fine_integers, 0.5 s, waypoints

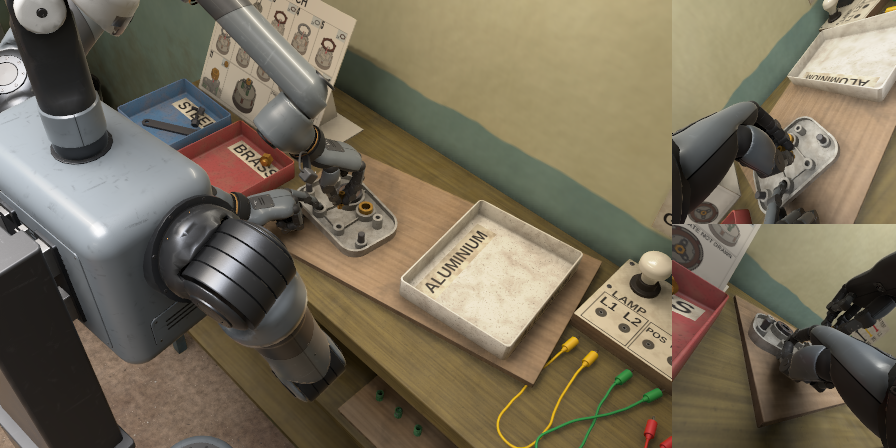R 420 35 14, 36 -17 -92, 82 -42 40, 0, tips 36 77 95, 30 110 120, 6 40 65, -13 37 59. L 469 -45 109, 1 2 -100, -93 38 0, 2, tips 17 -38 122, 24 -53 124, 6 -58 125, -14 -43 56. Camera -230 -613 969, 54 44 -72, 65 -76 2
42013,3495,1434,23705,14532,3186,0,3561,7745,9457,2957,11040,12033,560,4013,6472,-1301,3746,5946,46924,-4521,10861,-17478,25929,142,158,1681,-3751,12221,2404,-5314,12395,560,-5805,12492,-1359,-4320,5624

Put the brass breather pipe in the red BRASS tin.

41855,3535,714,23830,14747,2795,40,3556,7720,9477,2759,8712,12527,560,4023,6472,-1281,3749,5937,53014,3414,12559,-22653,20073,-1366,0,1981,-5802,11420,2302,-4444,12047,560,-4205,11542,-1349,-4324,5616
